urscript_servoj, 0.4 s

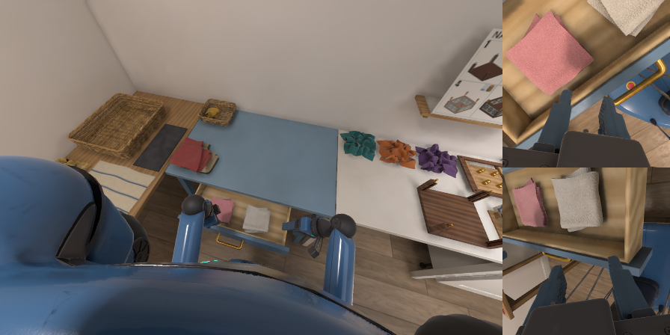R joints -1 -17 121 36 -99 5, 334 -81 863, 2 59 -81, 8 -81 -58, 50. L joints 13 -26 129 7 -94 -60, 303 236 832, 17 -9 -98, -75 -66 -7, 34. Torso joints 696. Base. Camera 98 19 1610, 54 15 -83, 27 -96 0
servoj([-0.0174, -0.2909, 2.1092, 0.6349, -1.7359, 0.0829]) # right
rq_move(118) # right
servoj([0.2200, -0.4622, 2.2486, 0.1300, -1.6375, -1.0540]) # left
rq_move(164) # left
set_torso([0.696])
set_base([0.000, 0.000, 0.0000])

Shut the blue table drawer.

servoj([0.0574, -0.3436, 2.1310, 0.6644, -1.7458, -0.0147]) # right
rq_move(91) # right
servoj([0.0410, -0.5656, 2.2610, 0.0378, -1.4781, -1.1358]) # left
